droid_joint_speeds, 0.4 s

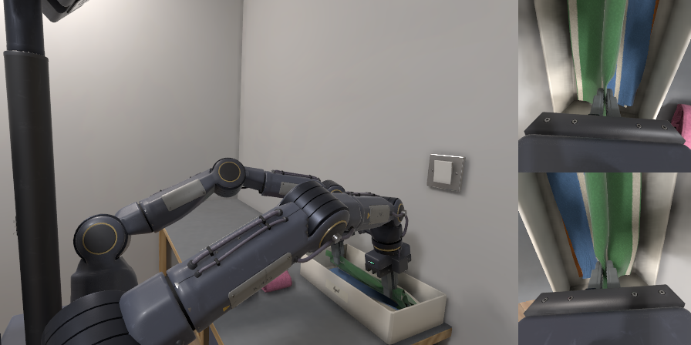R joints -11 69 8 36 -32 69 -69, 716 -86 833, 23 0 -97, 97 0 23, 7. L joints -7 68 12 36 -35 70 -71, 718 111 834, 23 0 -97, -97 0 -23, 5. Torso joints 409. Base. Camera 79 -566 1231, 45 88 -14, 89 -45 4

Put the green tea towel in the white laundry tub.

[0.02, 0.08, 0.02, -0.05, 0.07, 0.26, -0.03, 0.95, 0.02, 0.06, 0.01, -0.02, 0.07, 0.24, -0.03, 1.00, 0.000, 0.000, 0.000, 0.000]
